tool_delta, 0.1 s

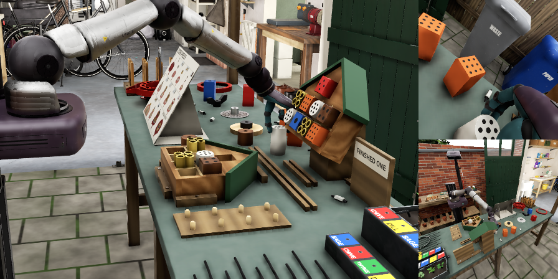R 228 477 1596, 0 100 0, 97 0 24, 41, tips 15 18 124, 24 73 126, 6 74 125, -10 40 59, -21 40 53. Base. Camera 561, 1 31 95, 100 -2 0

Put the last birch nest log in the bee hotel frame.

R500499476500500495486t502522495i498489498m500489497r500501498l500501498 B500500500
